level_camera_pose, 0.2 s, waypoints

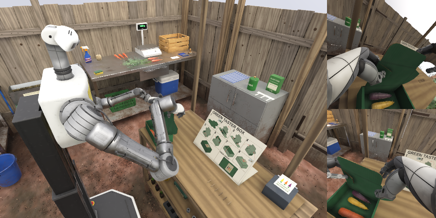R 67 716 967, -22 90 36, 88 2 48, 48, tips 13 19 134, 25 83 136, 7 82 135, -12 83 131. L -4 788 1111, 39 46 -80, -90 1 -43, 1, tips 19 -48 129, 23 -65 134, 6 -65 133, -11 -64 131. Base. Camera 1822, 0 57 82, 100 0 0
R517679492478590536588502548048t500500500i500500500m500500500r500500500 L499697528539546420410501457001t500500500i500500500m500500500r500500500 B500500500

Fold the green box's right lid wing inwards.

R526683477469582548586503550048t500499500 L499698527538547420410500457000t502475487i499518493m500507497r500503499 B499500499
